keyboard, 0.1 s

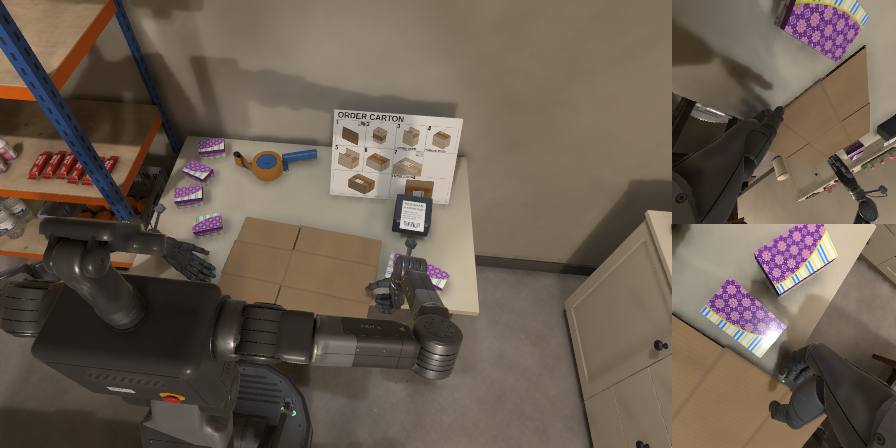R 116 1208 592, -74 65 18, 63 76 -15, 40, tips 15 19 124, 21 74 125, 4 75 125, -12 75 122, -27 77 110. L -374 1133 673, 97 -7 -23, -7 -100 2, 29, tips 55 -104 74, 27 -144 97, 5 -152 104, -17 -145 98, -40 -123 85. Base. Camera 2047, 0 82 57, 100 0 0

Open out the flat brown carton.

R> a5 L> d5 s2 z2 middle -1 -1 -1
